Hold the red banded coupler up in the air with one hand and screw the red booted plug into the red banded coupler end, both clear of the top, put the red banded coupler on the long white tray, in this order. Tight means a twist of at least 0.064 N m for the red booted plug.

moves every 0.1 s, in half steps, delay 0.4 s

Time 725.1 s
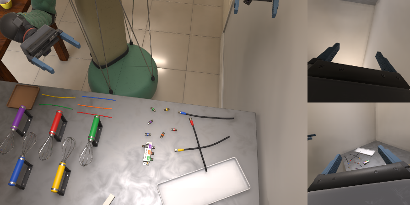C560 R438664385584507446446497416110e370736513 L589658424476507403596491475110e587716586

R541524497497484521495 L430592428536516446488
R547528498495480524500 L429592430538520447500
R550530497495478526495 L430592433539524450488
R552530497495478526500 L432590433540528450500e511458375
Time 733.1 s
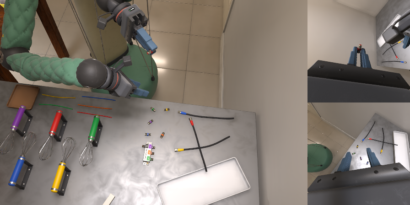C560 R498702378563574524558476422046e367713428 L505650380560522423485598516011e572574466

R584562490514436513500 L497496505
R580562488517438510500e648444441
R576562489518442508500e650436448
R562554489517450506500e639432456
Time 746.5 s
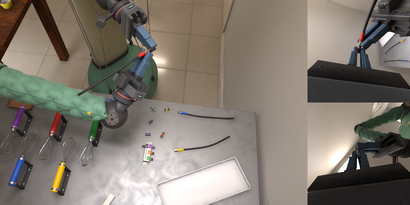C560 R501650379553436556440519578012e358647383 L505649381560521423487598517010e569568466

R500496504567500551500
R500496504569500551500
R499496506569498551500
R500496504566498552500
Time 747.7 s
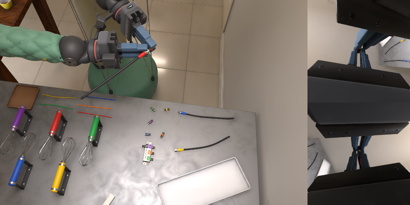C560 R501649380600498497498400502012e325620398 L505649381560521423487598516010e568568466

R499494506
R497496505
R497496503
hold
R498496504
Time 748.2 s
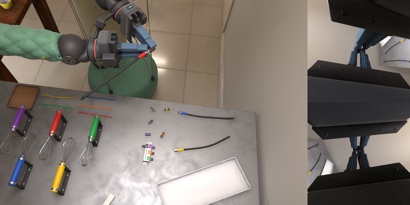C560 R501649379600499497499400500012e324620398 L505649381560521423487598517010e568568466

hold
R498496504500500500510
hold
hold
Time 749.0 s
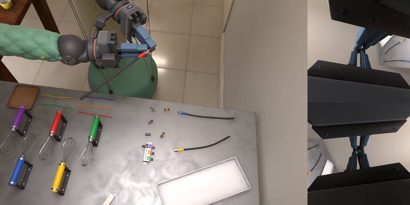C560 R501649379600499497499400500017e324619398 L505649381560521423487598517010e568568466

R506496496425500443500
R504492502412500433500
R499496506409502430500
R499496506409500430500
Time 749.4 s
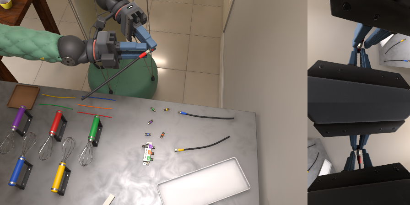C560 R500649379600494497494400506022e325620398 L505649381561521423487598517010e568568466

R498496508407500429500e593570457
R498496508406500426500
R498494508408500427500
R498496508407500429500
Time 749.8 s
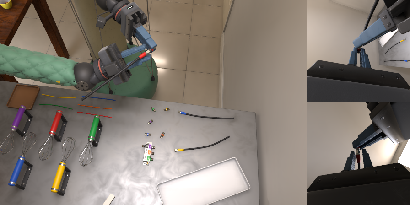C560 R501648378588453512455431557022e335632392 L505650381561521423487598517010e568568466

R498496508408500431500e593528466
R499496506407500429500e590516467 L498496504
R499496506409500430500
R499496506407500429500
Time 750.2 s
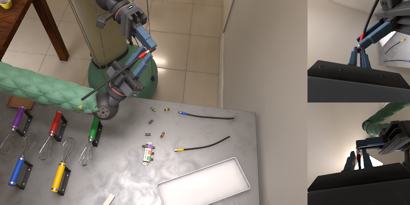C560 R500648378557435551439508579022e353644384 L505649381561521423487598517010e568568466

R497498505408500431500e545482479
R500498504406500431500
R499498502406500431500
R501500503405500428500e488472497
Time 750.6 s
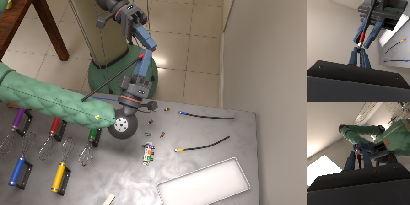C560 R500649379529459587462578549022e368647379 L505649381561521423487598517010e568568466

R501500503407500429500
R502500501407502429500
R500500500406502431500
R500498500410502432500e426476528
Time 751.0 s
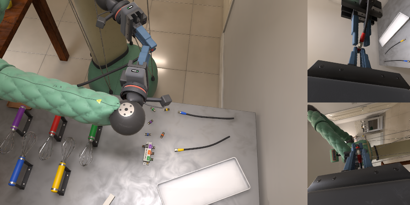C560 R500649379521509597510599489022e371642376 L505649381561521423487598517010e568568465

R504496502418502438500
R505496503433502449500
R505496504461500471500
R501498503483500488500 L503498503
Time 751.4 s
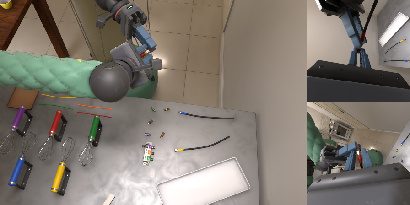C560 R500650379538553576552556435022e360636379 L505649381561521423487598517010e568568465

hold
R501498503
hold
R500494504500500500486
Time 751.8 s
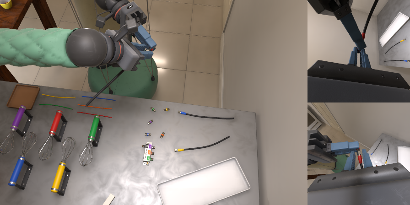C560 R501650379560564548562500422022e347631384 L505649381561521423487598517010e568568466

hold
R500496504 L500496504
hold
hold
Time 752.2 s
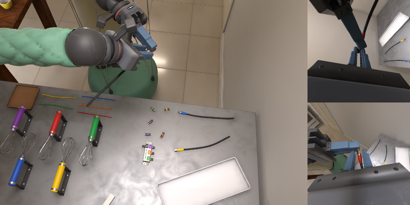C560 R501650378561564547562499421022e346631385 L505650381561521423487598517010e568568466

hold
R500498504513500510500
R499498506536500527500
R499498506559500545500
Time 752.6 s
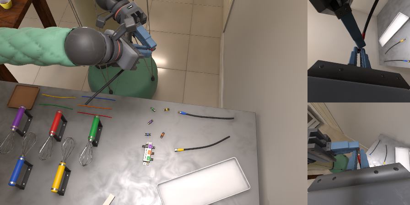C560 R501650379561564547562499421011e346631385 L505649381560521423487598517010e568568466

R500498504574500558500e585526464
R502496505579500563500
R501496507583500564500
R498496508584500565500e571532480
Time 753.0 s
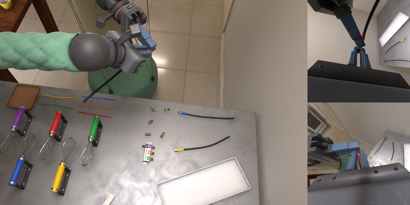C560 R500650379553562557561519423011e350632383 L505649381561521424487598517010e568568466

R498494508586500566500
R498492508586498566500
R499494506584498565500
R500494504584498565500e518534504
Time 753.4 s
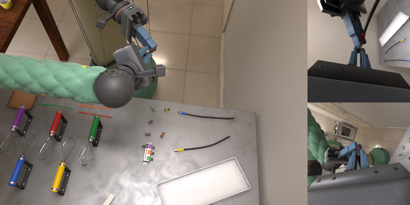C560 R500650379530539587538579452011e365637377 L505650381561522424487598517010e568568465

R500494504584500565500
R501494503584500565500
R501494503584500565500
R503494503584498565500e459506518
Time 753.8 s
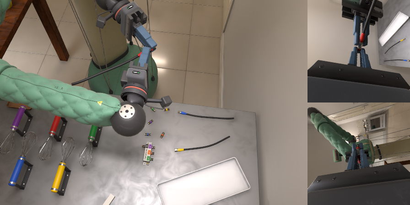C560 R500649379521499598500600501011e372644376 L505649381561522424487598517010e568568466

R503494503584498565500
R504494502583500564500
R504496502583500564500
R502496501584500565500e430466527
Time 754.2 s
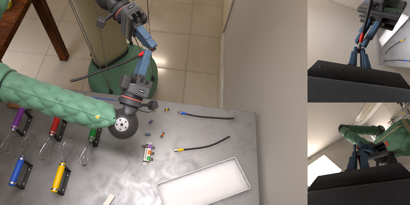C560 R500648379535450580454565561011e367648379 L505649381561522423487598517010e568567466

R502496501583498564500
R504496502583498564500
R504498502583500564500
R504498502584500565500
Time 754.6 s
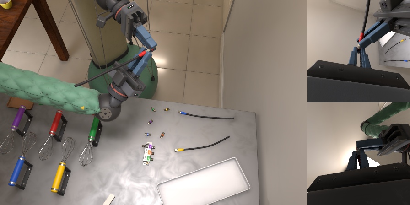C560 R501648379562435544439494579011e352644385 L505649381561521423487598517010e568567466

R501498503582500562500
R501498503578500560500
R500498504569498551500
R500498504548498535500
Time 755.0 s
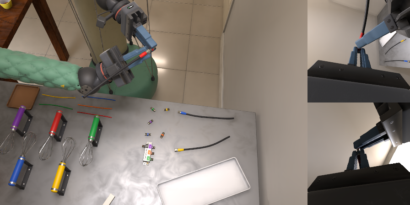C560 R501649378589456510458426553011e336633391 L505649381561521423487598516010e568567466

R500498504523500517500
hold
hold
hold
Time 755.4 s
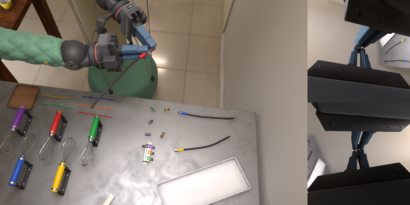C560 R501649378600494497495400506011e326622397 L505649381560521423487598516010e568568466

R501494507500500500511
hold
hold
hold
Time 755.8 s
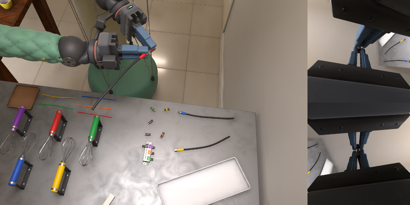C560 R501649378600499497499400500011e325620398 L505649381560521423487598517010e568568466

hold
hold
R502496505483500488500e511504490
R500496504458500467500
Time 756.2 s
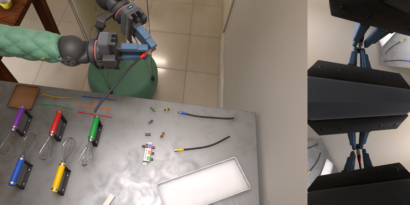C560 R501649378600499497499400500022e325620398 L505649381561521423487598517010e568568466

R501494503432500447500
R500496504414500434500
R500496504405502428500
R498496508399502423500
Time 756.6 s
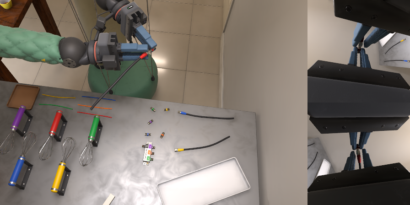C560 R501649378600496497497400504022e325620397 L505649381561521423487598517010e568568466

R498494508400500421500e600580454
R498496510398500420500e607572454
R499496511399500423500e610562458
R498498510399500423500e605548463
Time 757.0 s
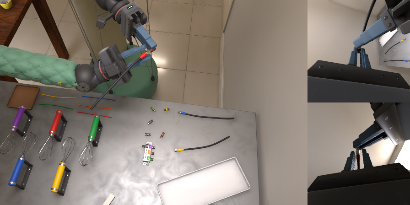C560 R501648378586451514454435560022e334631392 L505649381561521423487598517010e568568466

R498494508397500422500e603532464
R499496506401500424500e590516467
R499498506399500423500 L498496504
R497498505400500425500
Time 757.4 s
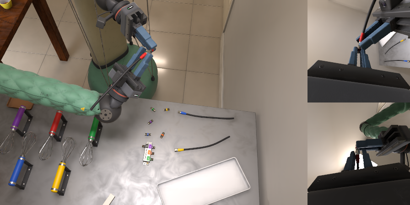C560 R500648379553437556440519578022e353644384 L505649381561521423487598517010e568568466

R498498504398500425500e540480481
R500500504400500425500
R501498503400500425500
R501500503399500423500e471468502
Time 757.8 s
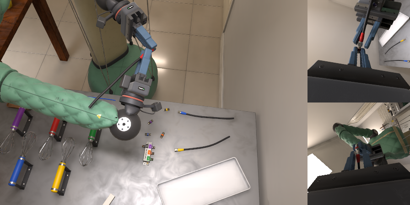C560 R500649379526469592472588537022e369647378 L505649381561521423487598517010e568568466

R502500501405500428500
R502498501417502437500
R504498502442502458486
R503496503472500479500
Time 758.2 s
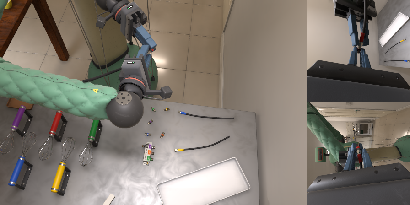C560 R500650379524524594524592470022e370641376 L505649381561521423487598517010e568567466

R503498503492500494500
L504498502
hold
hold
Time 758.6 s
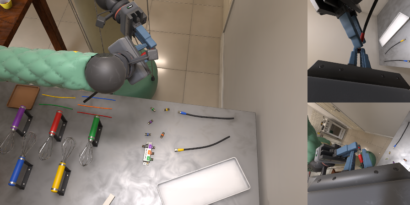C560 R500650379540555573554550432022e360635379 L505649381561521423487598517010e568568466

R497496505515500511500 L500496504
R497496507538500528500
R499496506562500546500e562524480
R500496504580498561500
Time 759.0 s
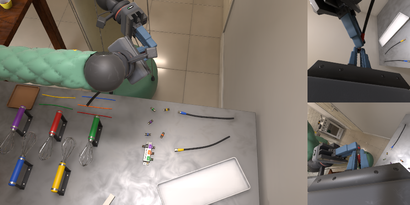C560 R501650379541556572554549431011e359635379 L505649381560521423487598517010e568567466

R500494504586498566500
R499494506589498570500
R498492508589498570500e531534499
R498492508588498567500e515532505 L497496505
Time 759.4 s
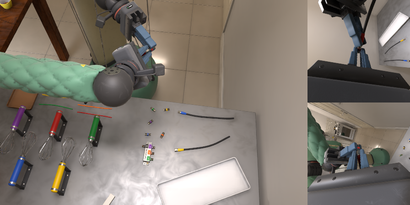C560 R500650379533544584543572446011e364637377 L505649381561521423487598517010e568568466

R499492506588500567500e498528510
R500494504591500570500e480526515
R501494503587498569500
R502496501589498570500
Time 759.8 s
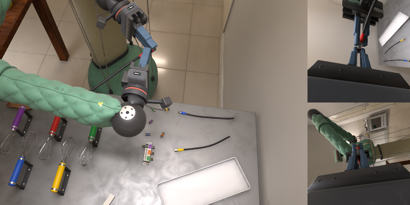C560 R500649379521491597493599510011e372644376 L505649381561522424487598518010e568567466

R502494501588500567500
R504496502591500570500e428478527
R503496503591500570500 L500496504
R501496503589500570500
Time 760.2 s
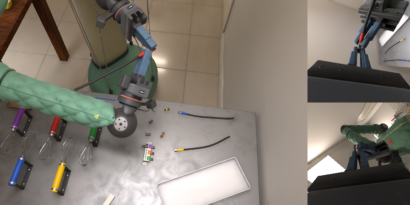C560 R500648379536448577451560563011e366647379 L505649381561522423487598517010e568567466

R501498503587498569500
R502500501589498570500
R502500501590500568500e436430530
R501500503591500570500
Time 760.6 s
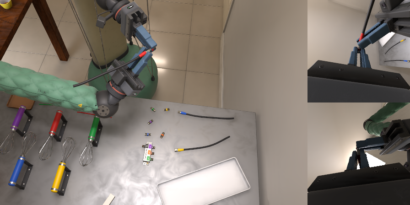C560 R501648379567436538439484578011e350643385 L505649381560521423487598517010e568567466

R500500504583498564500
R499500506573498558500
R499498506553500542500
R499498506526500521500
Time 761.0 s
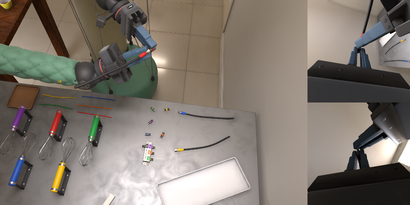C560 R502649378593463505465417544011e334630392 L505649381560521423487598516010e568567466

hold
hold
R501496507
hold
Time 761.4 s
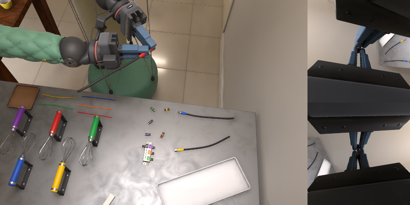C560 R501649378600499496499400501011e326620397 L505649381560521423487598516010e568567466

R500494509498500499511
L503496503
hold
hold
R500496504483500488500
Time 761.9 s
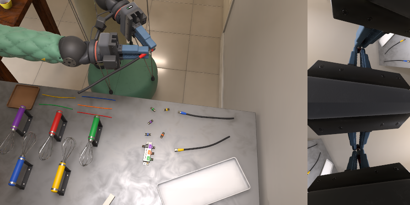C560 R501649378600499497499400500011e325619397 L505649381560521423487598517010e568567466

R501496503457500469500
R501496503431500449500
R500494504412500433500
R499494506403500424500e575576457
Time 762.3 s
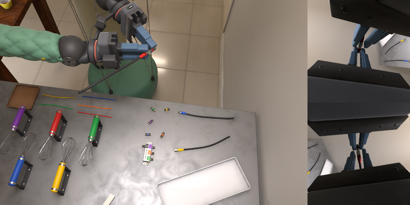C560 R501649378600499497499400500022e325619397 L505649381561521423487598517010e568568466

R498496508402500422500
R498496508398500420500
R498496510399500423500e606572456
R498494510397500422500e608556457
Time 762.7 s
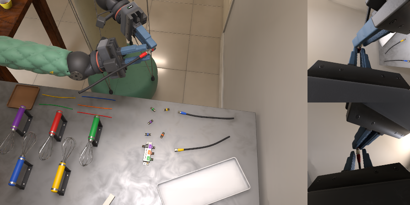C560 R501648378594467504468414540022e331627394 L505649381561521423487598517010e568568466

R498494508399500423500e606544461
R498496508398500420500e603534464
R498496508400500421500e592518467
R499498506399500423500e577502472
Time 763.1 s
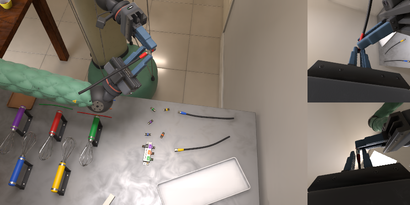C560 R501649378566436540439486578022e348642386 L505649381561521423487598517010e568567466

R500498504399500423500
R498498504400500425500
R498498504400500425500e515474487
R498498504399500423500
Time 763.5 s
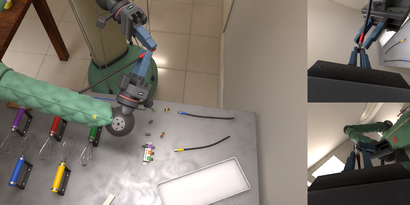C560 R500649379533452581455568558022e366647379 L505649381561521423487598517010e568567466

R500500504400500425500
R504500502406502431500e459470508
R504498502418502438500
R504498502441500455486
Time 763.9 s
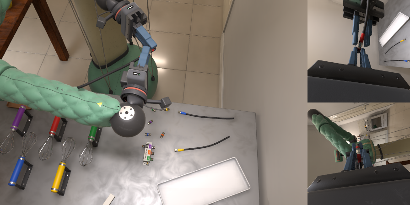C560 R500649379521504598505600495022e372643376 L505649381561521423487598517010e568567465

R503498503472500479500
R504498502494500495500
hold
L501498503
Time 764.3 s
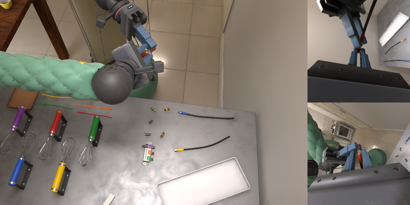C560 R500650379536550579549562439022e362636378 L505649381561521423487598517010e568567466

hold
R498494508513500510500
R497494505534500527500
R498494504557500544500 L501498503
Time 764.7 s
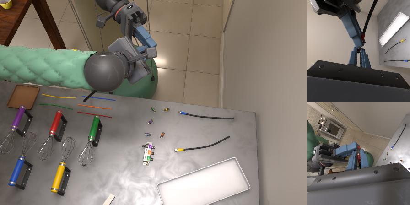C560 R501650379541556572554549432011e359635379 L505649381561521423487598517010e568567466

R501496503572500555500
R501496503580500561500e559530486
R498494504580498561500
R497492505582498562500
